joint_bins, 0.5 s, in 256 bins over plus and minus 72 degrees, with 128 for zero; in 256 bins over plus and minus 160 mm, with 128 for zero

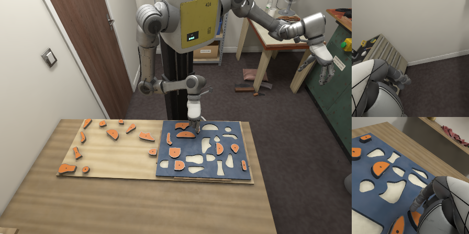R joints -10 12 -39 127 -32 -98 67, 397 -191 950, 1 4 -100, 80 -60 -1, 43, tips 12 10 134, 16 91 135, 7 47 80, -11 44 71. L joints 23 54 -17 129 40 -91 46, 582 341 1162, 0 0 -100, -100 0 0, 104, tips 9 10 133, 25 -112 135, 6 -113 135, -11 -113 131. Torso joints 914. Base. Camera 892 -568 1737, -58 30 -75, 51 86 -6

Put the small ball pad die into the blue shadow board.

109 144 135 147 133 135 126 68 128 132 128 128 121 128 128 128 128 128 128 128 128 128 128 128 128 128 128 255 128 128 128 128 128 128 128 128 128 128 128 128 128 128 128 128
